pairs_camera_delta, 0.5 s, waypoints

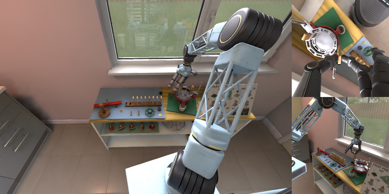R 293 -113 999, -4 72 69, -77 42 -49, 4, tips 0 -17 175, 30 101 174, 0 11 177, -30 108 170. Camera 919, 0 -69 -72

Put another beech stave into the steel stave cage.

position x=+27 y=-1 z=+2 rotation rx=-0.1 ry=-1.4 rz=-1.4 grip=-4 thumb thumb_x=+0 thumb_y=+12 thumb_z=-5 index index_x=+0 index_y=+0 index_z=+0 middle middle_x=+0 middle_y=-19 middle_z=-9 ring ring_x=+0 ring_y=+0 ring_z=+0
